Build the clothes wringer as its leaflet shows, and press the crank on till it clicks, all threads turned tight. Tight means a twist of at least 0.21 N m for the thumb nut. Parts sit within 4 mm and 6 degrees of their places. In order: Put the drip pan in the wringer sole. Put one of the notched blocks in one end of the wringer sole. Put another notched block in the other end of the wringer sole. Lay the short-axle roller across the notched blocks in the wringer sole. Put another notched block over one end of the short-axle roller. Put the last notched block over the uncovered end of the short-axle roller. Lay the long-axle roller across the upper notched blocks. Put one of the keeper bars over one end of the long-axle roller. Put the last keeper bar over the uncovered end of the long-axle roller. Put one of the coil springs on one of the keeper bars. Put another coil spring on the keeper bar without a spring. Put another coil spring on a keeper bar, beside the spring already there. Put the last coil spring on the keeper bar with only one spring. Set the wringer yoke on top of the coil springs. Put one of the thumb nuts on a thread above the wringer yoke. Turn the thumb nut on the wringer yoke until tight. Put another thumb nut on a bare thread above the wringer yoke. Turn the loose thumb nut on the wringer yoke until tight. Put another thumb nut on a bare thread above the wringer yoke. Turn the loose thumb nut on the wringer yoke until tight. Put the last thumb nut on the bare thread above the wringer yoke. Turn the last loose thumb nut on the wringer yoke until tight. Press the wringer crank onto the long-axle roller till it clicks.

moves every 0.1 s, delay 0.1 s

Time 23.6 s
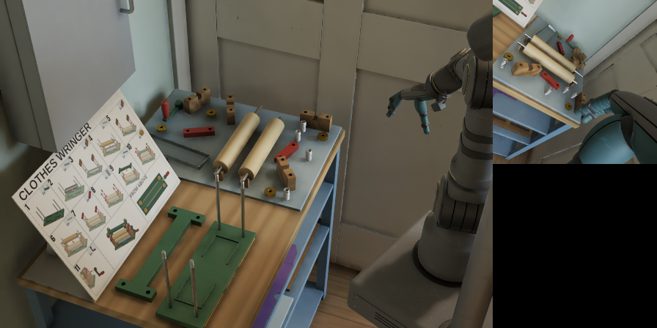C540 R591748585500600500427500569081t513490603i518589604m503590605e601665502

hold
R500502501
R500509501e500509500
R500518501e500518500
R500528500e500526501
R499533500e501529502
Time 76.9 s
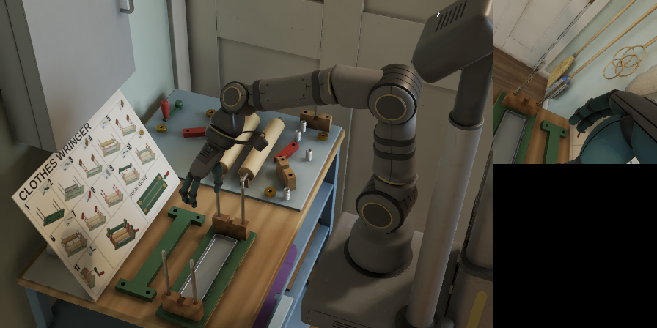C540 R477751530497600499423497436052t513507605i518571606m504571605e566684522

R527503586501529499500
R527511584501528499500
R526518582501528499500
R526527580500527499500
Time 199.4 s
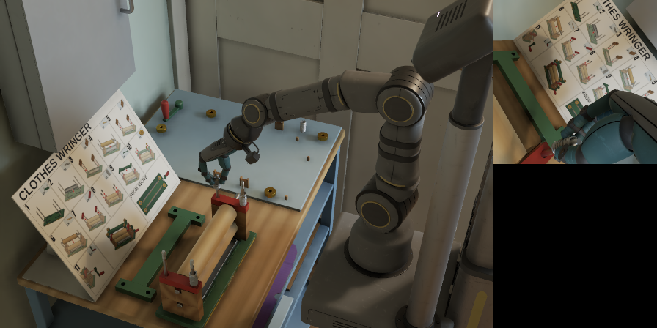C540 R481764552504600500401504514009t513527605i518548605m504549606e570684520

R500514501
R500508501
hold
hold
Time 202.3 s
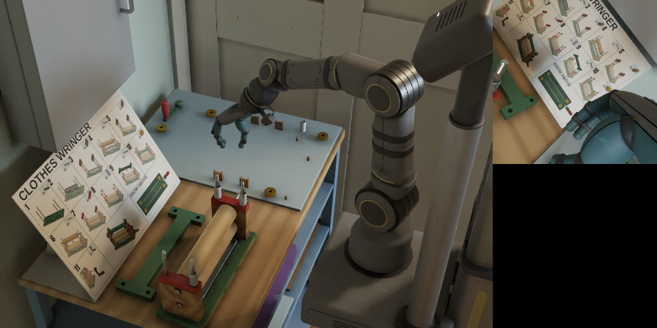C540 R490760582503600500401503516029t513518604i518560605m504560605e566684526

R537528580501502501500
R540528578501502501500
R543528576501503501500
R545528574
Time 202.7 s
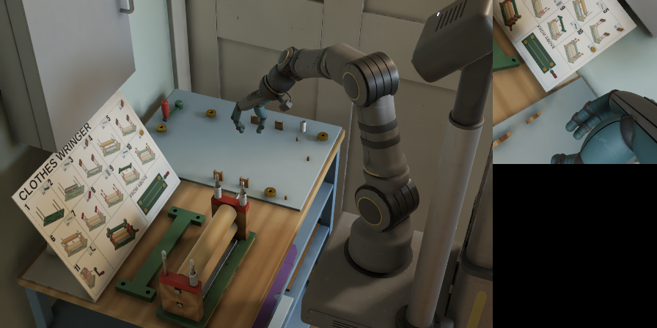C540 R502769607502600500402502518029t513518604i518560605m504560605e557688539

R549529572
R551530570501502501500
R554531567
R554533563501503501500
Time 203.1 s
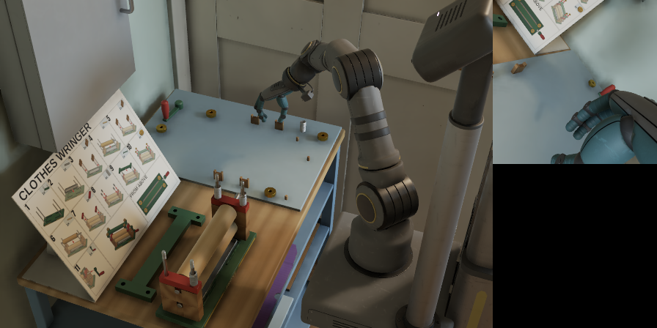C540 R516777629501600500402501520029t513518604i518560605m504560605e554696555

R551533554
R545533545500502501500
R534529532
R523524521
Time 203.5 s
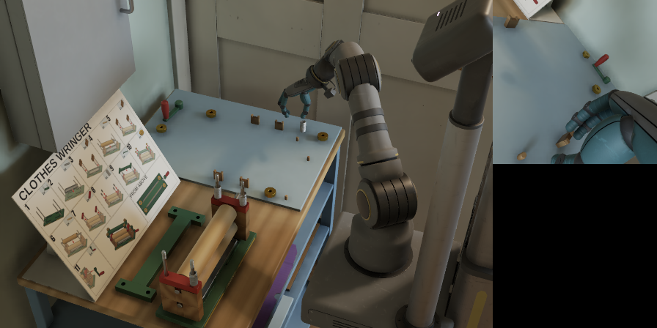C540 R532787645500600499402500522029t513518604i518560605m504560605e557707570

R512515511501501500500
hold
hold
hold
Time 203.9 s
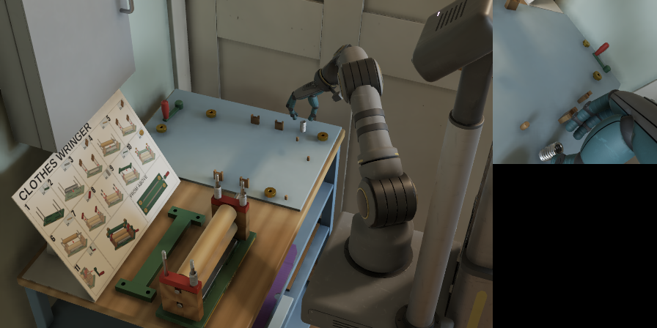C540 R536792649500600500403500523029t513518604i518560605m504560605e559713575

R500500500
hold
hold
hold
hold
R499499499
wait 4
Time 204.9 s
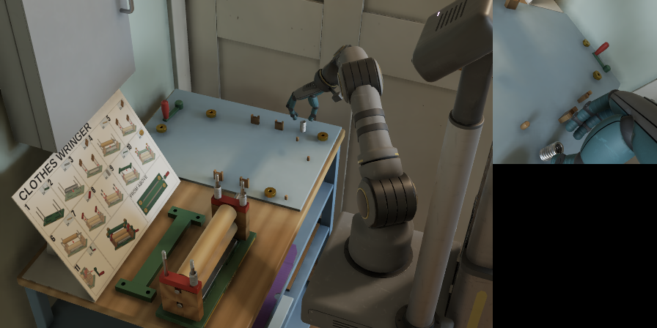C540 R536792649500600500403500523029t513518604i518560605m504560605e559713575

R500502500t500502500i500499500
R500506500t500506499i500497499m500499499
R500512500t500502500i500499500m500499500
R500516499t500504500i500497500m500499500
R499517499t500503500i500498500m500499500
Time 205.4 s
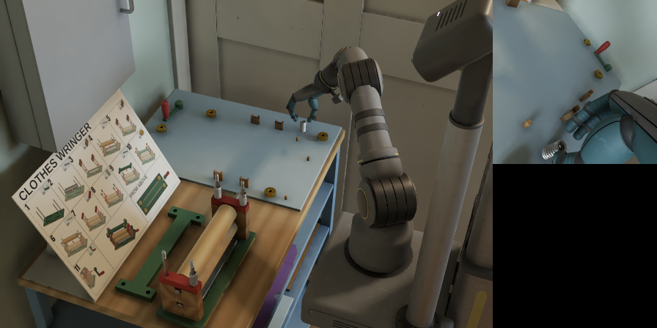C540 R536794649500600500403500523025t513521604i518558605m504559605e559714575

R499514500t500499500i500499500m500499500
R499509500i500501500m500499500
R500505500
hold
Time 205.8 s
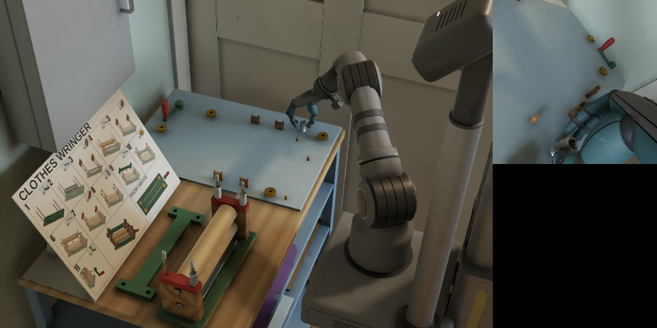C540 R536798649500600500403500523024t513521604i518557605m504558605e559716577

hold
hold
Rt500502500i500498500m500498500
Rt500504500i500496500m500496500
Ri500496500m500496500
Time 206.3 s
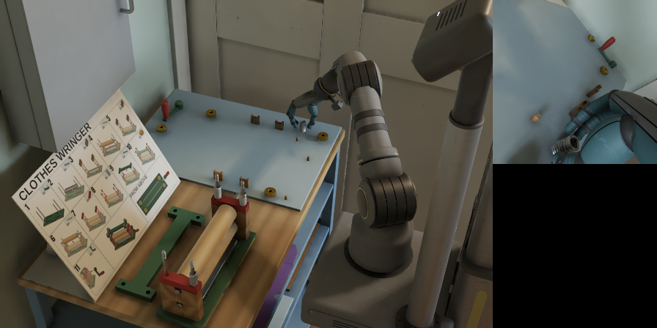C540 R536799649500600500403500523023t513522604i518557605m504557605e559716577

Rt500504500i500495500m500496500
Rt500503500i500495500m500496500
Rt500503500i500495500m500496500
Rt500503500i500495500m500496500
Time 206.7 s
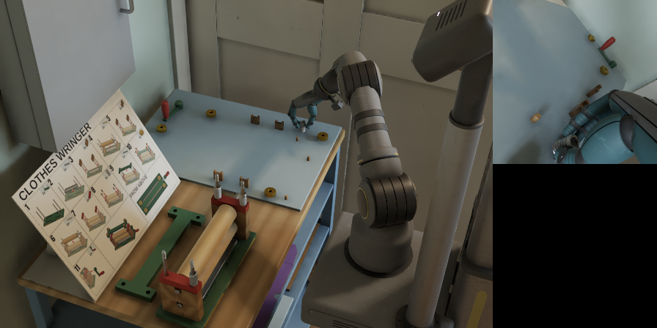C540 R536799649500600500403500523013t513526604i518551605m504552605e559716577

Rt500499500i500499500m500496500
Ri500501500m500495500
Rt500504499i500497499m500500499
Rt500507499i500496499
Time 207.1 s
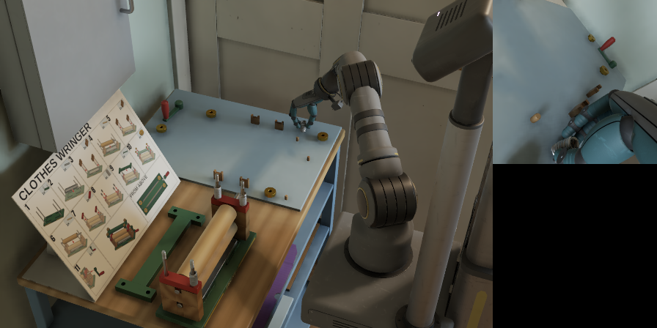C540 R536799649500600500403500523012t513524605i518550606m504548606e559716577

hold
R500497500t500505499m500499500
R499493500t500503499
R499485499
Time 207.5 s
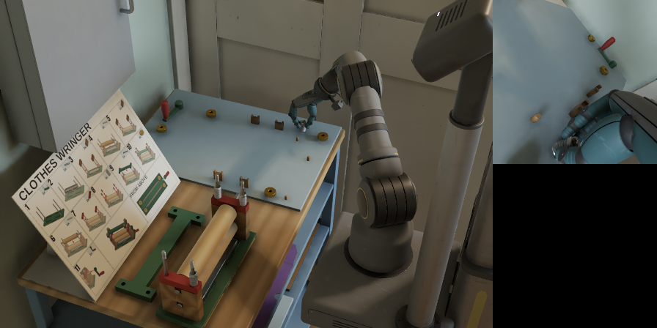C540 R536799649500600500403500523010t513527604i518549605m503551605e559716577

R497478498m500498499
R490470493
R481464487500501500500
R468463477
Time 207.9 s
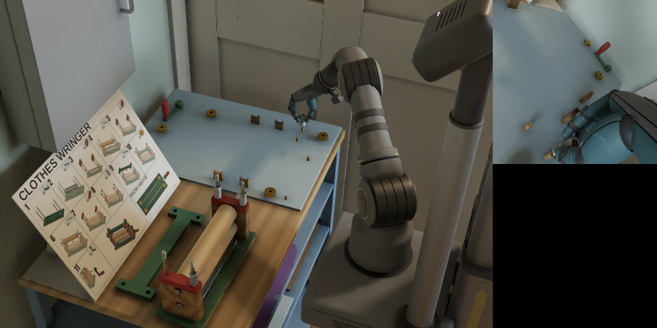C540 R535792648500600500403500523010t513527604i518548605m503550605e559713575

R457465467500502500500
R447469457
R441474450499502500500t500505499
R439477445499502500500
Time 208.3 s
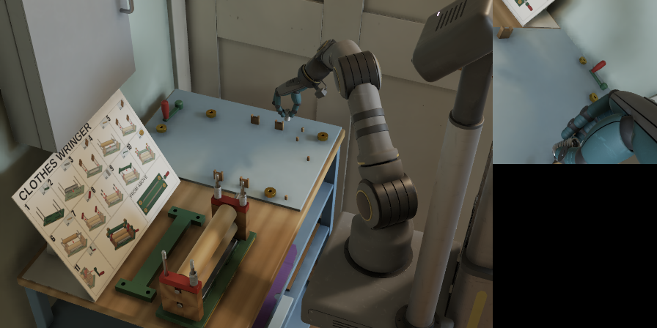C540 R522782639500600501403500525010t513527604i518548605m503550605e556703566

R439479442499502500500
R441480439500502500500m500498499
R443480437500502500500
R446480435500502500500
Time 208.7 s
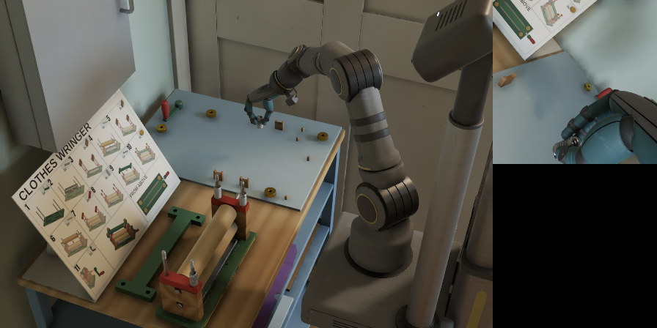C540 R504775621500600500404500527009t513527604i518548605m503550605e553694552

R448479433
R451479431499502500500
R453479429499502500500
R456480427499503500500
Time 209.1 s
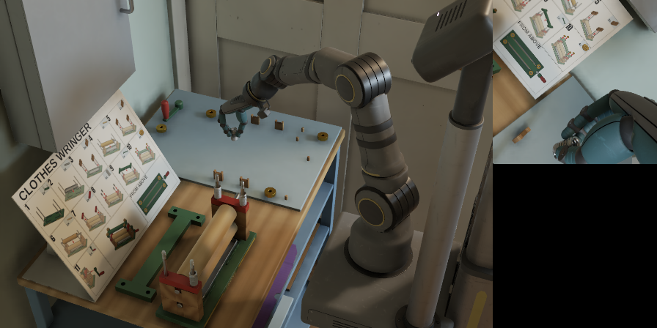C540 R488769601500600500404500529009t513527604i518548605m503550605e554689540

R459480426
R462480425500502501500
R465480424500502501500
R468480422
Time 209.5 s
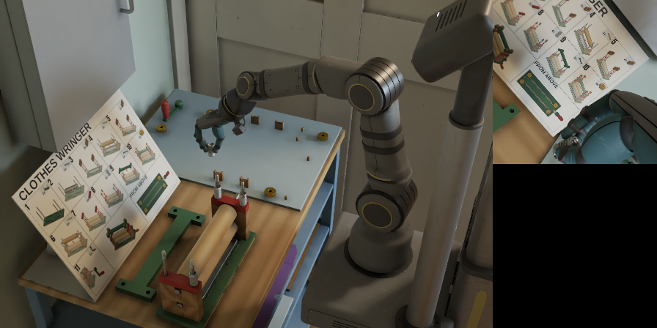C540 R475763578500600500405500532009t513527604i518548605m503550605e558686530

R470480421499502500500
R473480420499503500500
R476480419
R479480418500503501500
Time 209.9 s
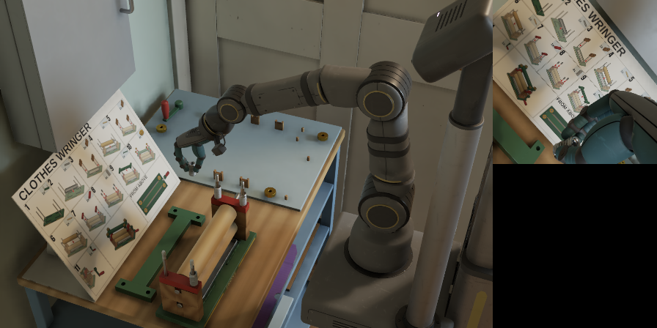C540 R466757554500600500406500534009t513527604i518548605m503550605e561685525

R481480418500503501500
R484481417
R486482417499503500500
R489485417
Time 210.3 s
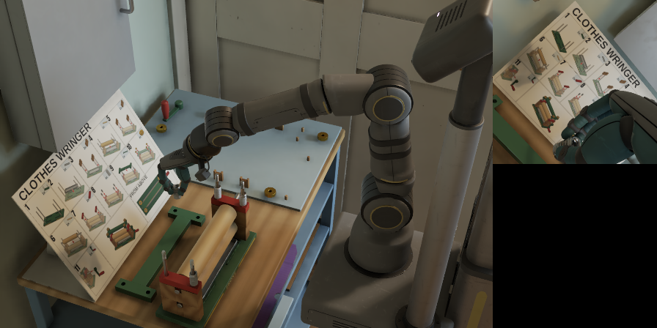C540 R460751529500600500407500536009t513527604i518548605m503550605e562685522

R491488419499502500500
R494495428500502500500
R495500439
R497506456
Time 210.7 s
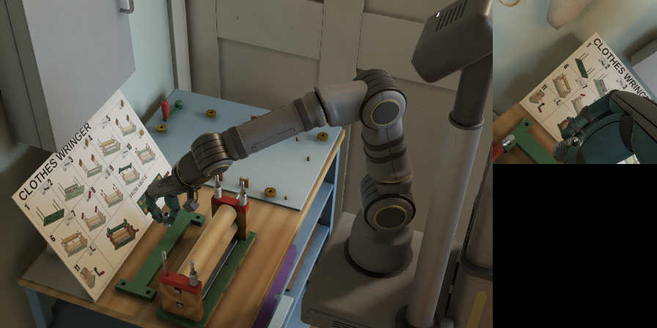C540 R457748505500600500408500538009t513527604i518548605m503550605e557685519

R498508471
R500507485
R500504493499500501500
hold
